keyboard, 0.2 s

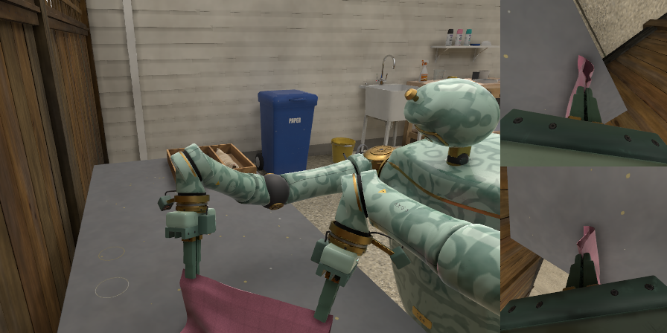R -116 429 592, 1 93 -36, 42 32 85, 2. L 121 430 480, -30 93 -21, -42 -33 -84, 2. Base. Camera 563, 0 33 94, 100 0 0

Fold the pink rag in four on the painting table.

R> d7 f8 w16 k1 j1 L> d9 f8 w16 k1
